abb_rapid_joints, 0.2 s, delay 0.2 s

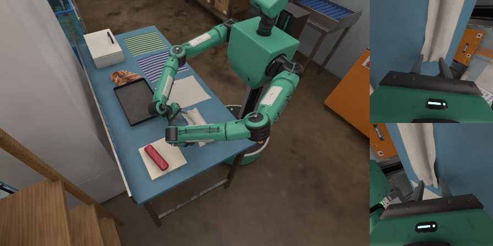R joints 85 -2 -101 46 -51 110 -39, 578 46 44, -72 0 -70, 70 0 -72, 40. L joints 93 29 -112 69 128 -108 -53, 576 231 44, -72 -1 -70, -70 1 72, 40. Torso joints 537. Base. Camera 908 715 967, -27 -53 -80, -88 47 -1
T_ROB_R: MoveAbsJ [85.4,-2.4,-100.9,46.1,-51.4,109.6,-38.8], vmax, fine, tool0;
T_ROB_R: g_MoveTo 40.2;
T_ROB_L: MoveAbsJ [92.8,29.2,-112.4,68.5,128.0,-108.1,-53.3], vmax, fine, tool0;
T_ROB_L: g_MoveTo 40.5;
Set_torso [536.9];
Set_base [0.0,0.0,0.0];

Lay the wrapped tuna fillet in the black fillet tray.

T_ROB_R: MoveAbsJ [88.8,0.6,-101.4,54.9,-55.9,101.5,-35.9], vmax, fine, tool0;
T_ROB_R: g_MoveTo 50.6;
T_ROB_L: MoveAbsJ [96.0,30.7,-112.8,71.4,123.5,-101.5,-53.6], vmax, fine, tool0;
T_ROB_L: g_MoveTo 46.5;
